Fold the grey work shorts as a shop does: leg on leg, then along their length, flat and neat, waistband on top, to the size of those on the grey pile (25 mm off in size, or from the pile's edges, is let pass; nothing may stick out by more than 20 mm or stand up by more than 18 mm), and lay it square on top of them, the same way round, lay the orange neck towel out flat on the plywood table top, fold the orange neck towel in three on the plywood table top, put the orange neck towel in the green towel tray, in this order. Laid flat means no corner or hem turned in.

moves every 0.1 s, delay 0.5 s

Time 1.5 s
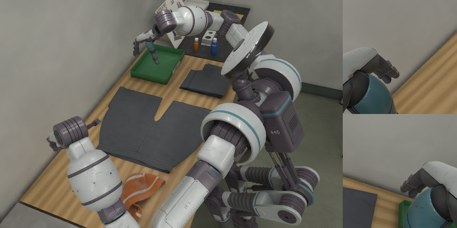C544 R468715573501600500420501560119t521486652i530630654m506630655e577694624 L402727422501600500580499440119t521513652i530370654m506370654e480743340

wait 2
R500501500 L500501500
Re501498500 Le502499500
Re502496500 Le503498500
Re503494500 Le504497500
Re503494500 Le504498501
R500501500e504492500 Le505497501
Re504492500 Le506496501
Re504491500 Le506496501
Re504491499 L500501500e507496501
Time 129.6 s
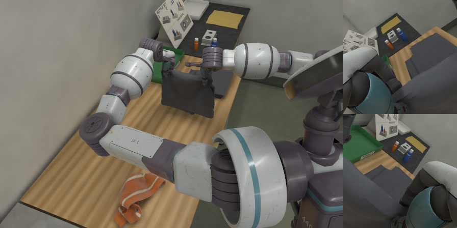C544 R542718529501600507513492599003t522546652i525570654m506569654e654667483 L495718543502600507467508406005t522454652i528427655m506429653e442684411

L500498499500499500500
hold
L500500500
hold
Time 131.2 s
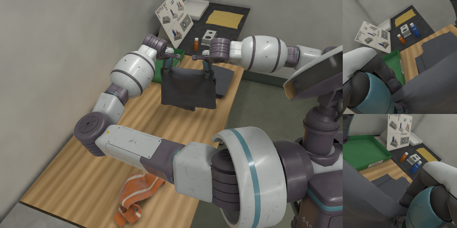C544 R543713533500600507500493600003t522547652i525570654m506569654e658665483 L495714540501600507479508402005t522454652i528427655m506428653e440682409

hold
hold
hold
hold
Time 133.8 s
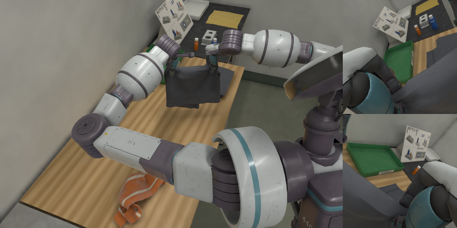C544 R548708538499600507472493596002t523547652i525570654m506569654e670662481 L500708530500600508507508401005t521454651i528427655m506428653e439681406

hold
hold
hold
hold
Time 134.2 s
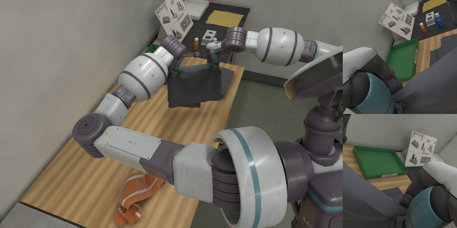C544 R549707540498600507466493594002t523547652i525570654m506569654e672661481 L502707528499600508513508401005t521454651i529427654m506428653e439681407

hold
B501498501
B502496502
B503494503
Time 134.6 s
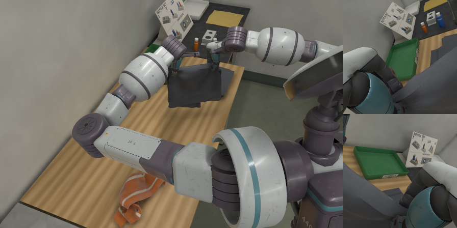C544 R550707540497600507466493594002t523547652i525570654m506569654e672661480 L502707528499600508514508401005t521454651i529427654m506428653e439681407

B503493504
B504491505
B504490506
L500499499 B505488507
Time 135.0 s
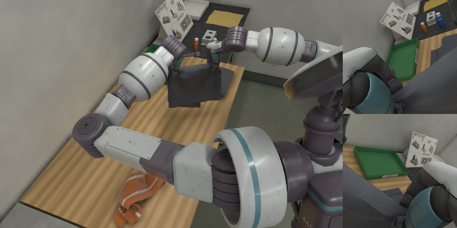C544 R549707540498600507466493594002t523547652i525570654m506569654e672661481 L502707528499600508514508401005t521454651i529427654m506428653e439681407

B506486508
B507485508
B508483509
B508482510
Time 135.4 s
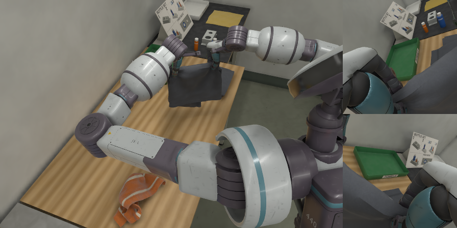C544 R550707541497600507465493593002t523547652i525570654m506569654e673661483 L503707529499600508515508401005t521454651i529427654m506428653e441681407

B509480511
B510479512
B511477513
B511476514
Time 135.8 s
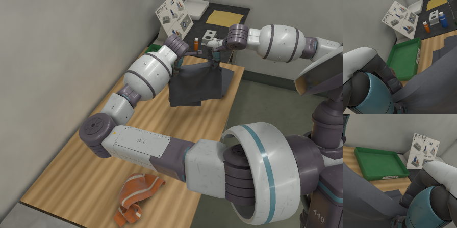C544 R551707544497600507463493592002t523547652i525570654m506569654e675661488 L504707530499600508517508402005t521454651i529427654m506428653e445681407

B511474514
B512473515
B513472516
B514470517
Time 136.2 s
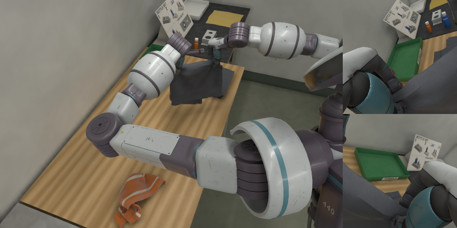C544 R552707548497600507460493591002t523547652i525570654m506568654e678661496 L505707532499600508520508402005t521454651i529427654m506428653e450681408

B514469517
B515468518
Lt505470487 B515467518
B516466519
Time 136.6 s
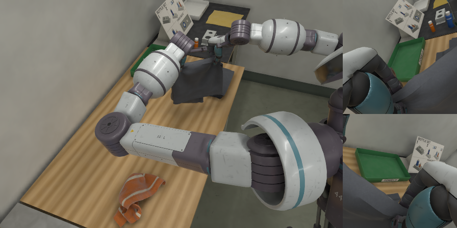C544 R553707553497600507455493589002t523547652i525570654m506568654e682661508 L508707536498600507525508403005t521454651i529427654m506428653e459681408

B516465520
B517464521
B517463521
B517462521
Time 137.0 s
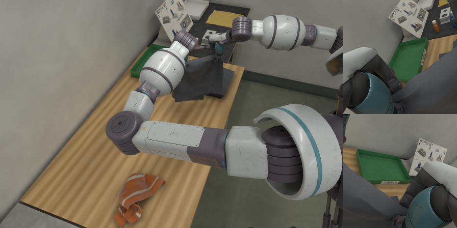C544 R554707559496600506452493587002t523547652i525570654m506568654e684661518 L509707539498600507529508405005t521454651i529427654m506428653e465681410

B518461521
B518460522
B519460523
B519459523
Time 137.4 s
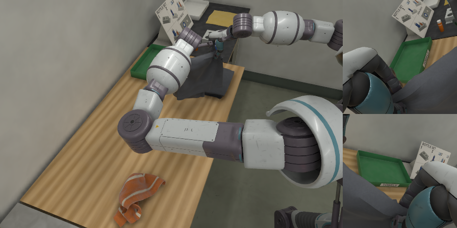C544 R555707565496600506447493584002t523547652i525570654m506568654e687661532 L511707543498600507535508406005t521453651i529427654m506428653e474681411

B519459523
B519458523
Lm500510496 B520458524
B520457524
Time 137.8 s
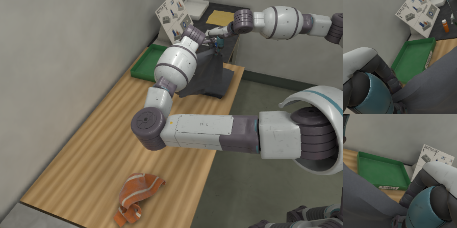C544 R556707574496600506441493580002t523547652i525570654m506568654e690661552 L514707549497600507541508409005t520453651i529427654m506428653e487681415

B520457524
B520457524
B520457524
B520457524
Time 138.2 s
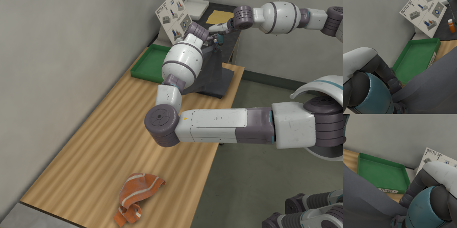C544 R556707581495600506436493577002t523547652i525570654m506568654e691661564 L515707554497600507546508412005t520453651i529427654m506428653e496681418

B520457524
B521457525
B521456525
B520456524
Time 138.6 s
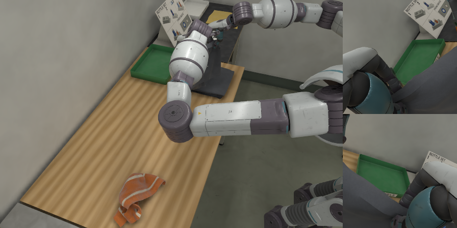C544 R555707590495600505431493572002t523547652i525570654m506568654e691661587 L517707560496600507553508416005t520453651i529427654m506428654e509681424

Li500523491 B520457524
B520458524
B520458524
Lt505469487i498523490 B519458523
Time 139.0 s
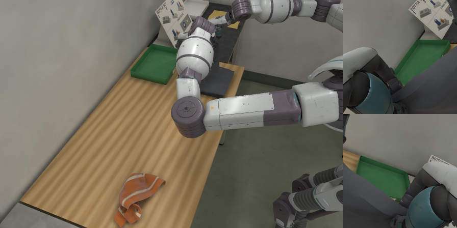C544 R554707598495600505426493567002t523547652i525570654m506568654e691661600 L518707565496600506558508419005t520453651i529427654m506428654e517681428

B519459523
Lm501510496 B519459523
B519460523
B518460522
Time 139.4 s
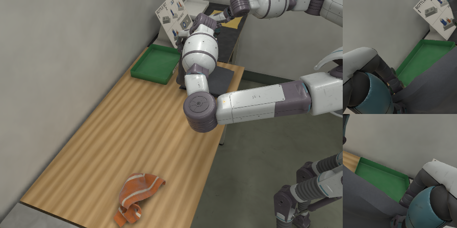C544 R553707606494600505422493562002t524547652i525570654m506568654e688661618 L519707571495600506564508423005t520454652i531428655m506428654e527681434

Lm500511495 B518461522
B518462521
B517463521
Li502524490 B517464520
